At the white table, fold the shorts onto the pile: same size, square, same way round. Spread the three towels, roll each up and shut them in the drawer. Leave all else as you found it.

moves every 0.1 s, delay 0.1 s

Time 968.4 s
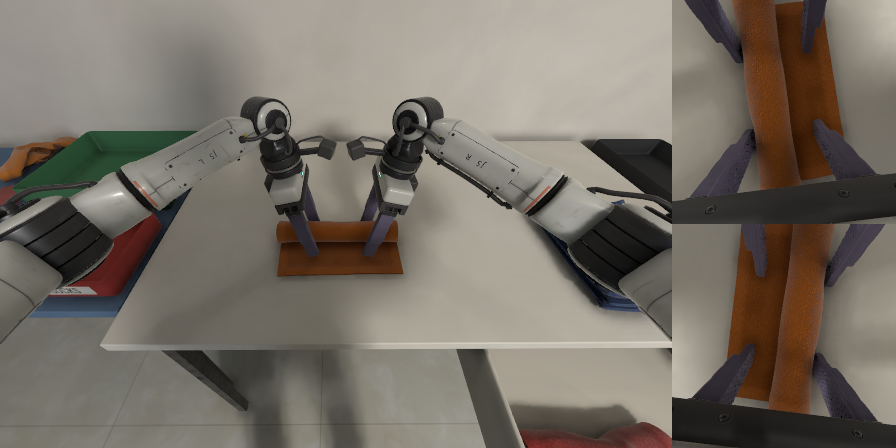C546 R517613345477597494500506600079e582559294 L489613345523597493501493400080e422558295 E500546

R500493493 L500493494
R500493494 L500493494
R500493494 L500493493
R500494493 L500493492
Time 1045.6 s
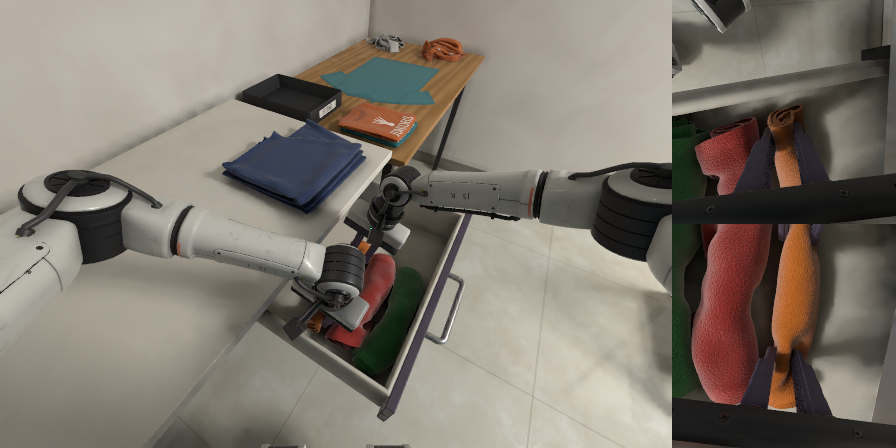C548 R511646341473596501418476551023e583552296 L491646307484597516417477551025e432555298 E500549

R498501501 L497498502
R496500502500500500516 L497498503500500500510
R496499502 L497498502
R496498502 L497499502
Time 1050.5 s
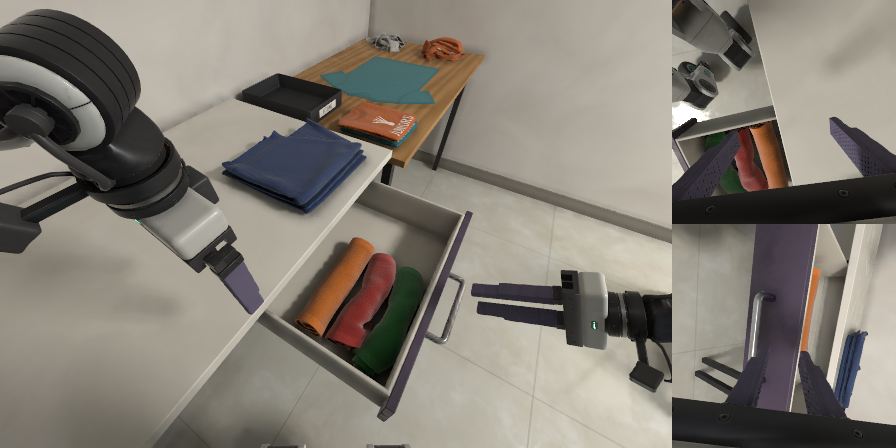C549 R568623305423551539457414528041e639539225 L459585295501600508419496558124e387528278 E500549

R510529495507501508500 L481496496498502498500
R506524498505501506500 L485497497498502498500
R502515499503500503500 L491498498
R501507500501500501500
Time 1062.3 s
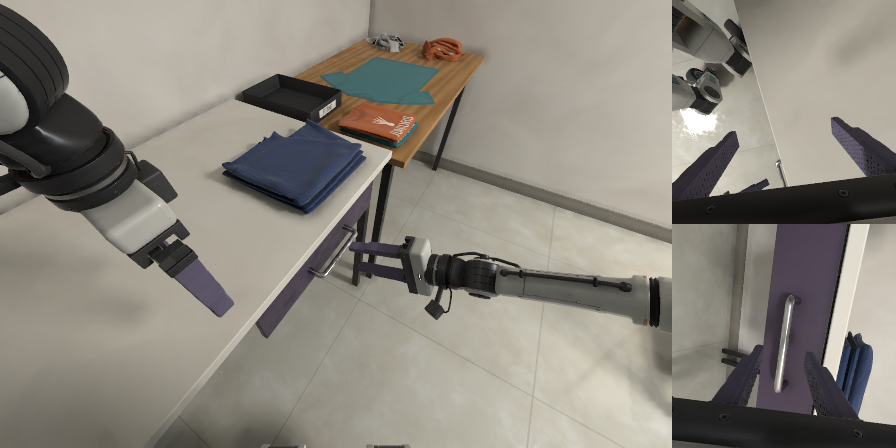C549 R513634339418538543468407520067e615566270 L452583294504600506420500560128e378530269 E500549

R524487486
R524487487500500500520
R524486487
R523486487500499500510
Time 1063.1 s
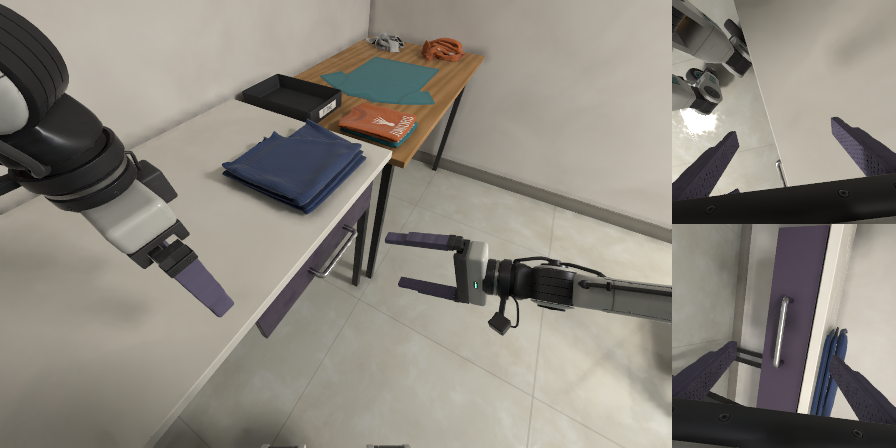C549 R532624329418538543468407520127e629552257 L452583294504600506420500560128e378530269 E500549

hold
hold
hold
hold
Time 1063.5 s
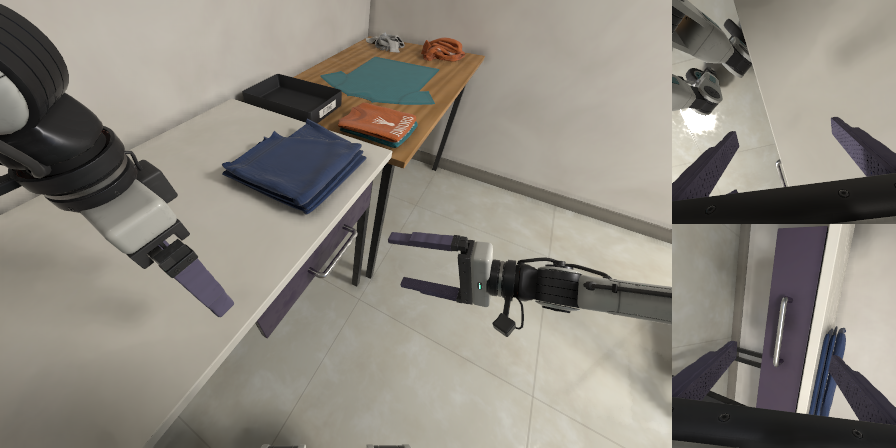C549 R533623328418537543468407520127e630552256 L452583294504600506420500560128e378530269 E500549

hold
hold
hold
hold
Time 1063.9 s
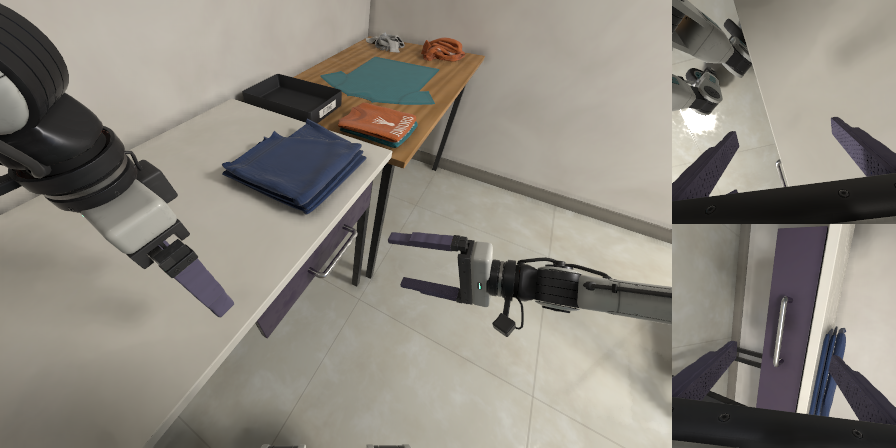C549 R533623328418537543468407520127e629552256 L452583294504600506420500560128e378530269 E500549

hold
hold
hold
hold
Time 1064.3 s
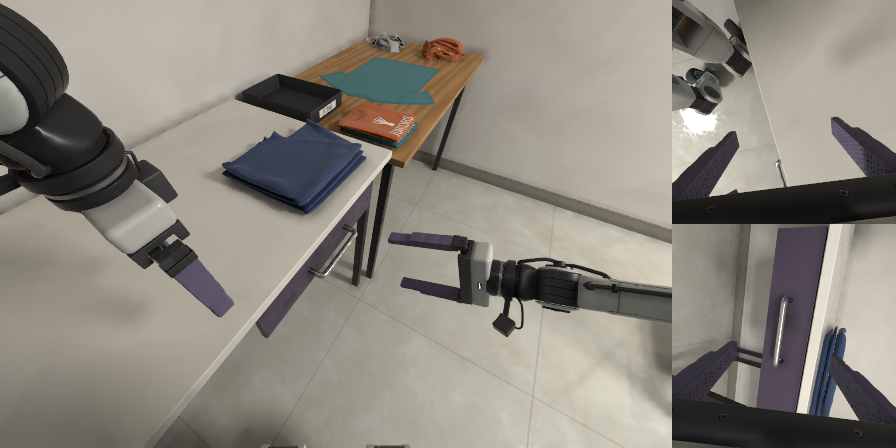C549 R533623328418537543468407520127e629552256 L452583294504600506420500560128e378530269 E500549

done
